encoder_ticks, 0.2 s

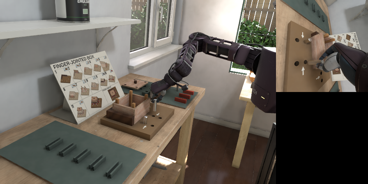R joints 101 49 -116 121 44 -69 63, 505 -178 114, 9 -33 -94, 96 28 -1, 4, tips 13 27 104, 13 50 105, 6 38 52, -9 35 47, -18 35 43. Torso joints 709. Base. Camera 614 817 549, -2 -93 -37, -100 0 5
3203,2609,727,3426,2545,1262,2766,4,13,27,104,13,50,105,6,38,52,-9,35,47,-18,35,43,709,0,0,2048

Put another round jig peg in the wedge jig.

3166,2598,724,3401,2506,1283,2779,0,14,40,100,15,38,100,6,38,52,-9,36,47,-18,34,43,709,0,0,2048
